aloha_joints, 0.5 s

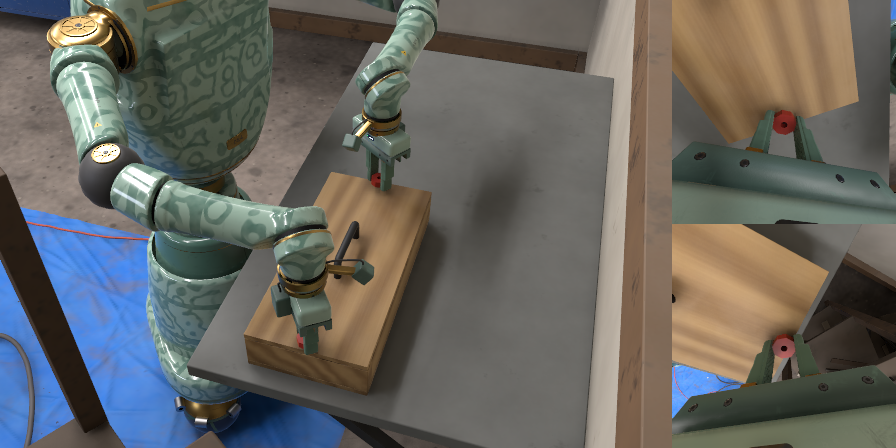R joints 91 37 -86 58 119 -106 -1, 615 -329 93, 0 0 -100, 83 -56 0, 28. L joints 93 18 -92 92 118 -105 2, 484 45 91, 0 0 -100, -97 26 0, 28. Torso joints 313. Base. Camera 1073 -832 952, -46 57 -68, 79 61 -1
[1.624, 0.317, -1.602, 1.599, 2.066, -1.838, 0.033, 0.25, 1.594, 0.644, -1.494, 1.017, 2.072, -1.849, -0.022, 0.25, 0.313, 0.000, 0.000, 0.000]

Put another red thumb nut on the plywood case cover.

[1.492, 0.310, -1.439, 1.598, 2.032, -2.014, -1.032, 0.18, 1.663, 0.636, -1.648, 1.001, 2.152, -1.773, 1.017, 0.17, 0.314, 0.000, 0.000, 0.000]
